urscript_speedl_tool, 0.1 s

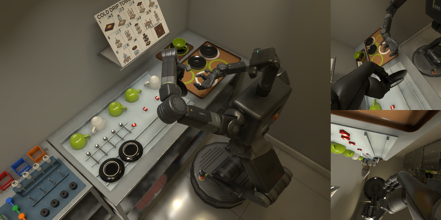R 196 1083 999, -76 -58 -29, -21 64 -73, 31, tips 15 24 125, 21 70 126, 4 70 125, -12 71 122, -27 72 109. L 63 976 886, -16 96 -21, -57 -26 -78, 1, tips 15 -40 123, 23 -56 124, 7 -56 124, -11 -43 56, -22 -41 51. Base. Camera 1284, 0 81 58, 100 0 0

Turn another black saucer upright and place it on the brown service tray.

speedl(in_tool([-0.070, 0.104, 0.117, 0.58, -0.30, 0.22]), a=5) # right
rq_move(173) # right
set_thumb([0.000, 0.000, 0.000]) # right
set_index([0.000, 0.000, 0.000]) # right
set_middle([0.000, 0.000, 0.000]) # right
set_ring([0.000, 0.000, 0.000]) # right
set_little([0.000, 0.000, 0.000]) # right
speedl(in_tool([0.032, -0.153, -0.167, 0.36, 0.00, -0.08]), a=5) # left
rq_move(255) # left
set_thumb([0.000, 0.000, 0.000]) # left
set_index([0.000, 0.000, 0.000]) # left
set_middle([0.000, 0.000, 0.000]) # left
set_ring([0.000, 0.000, 0.000]) # left
set_little([0.000, 0.000, 0.000]) # left
set_base([0.000, 0.000, 0.00])
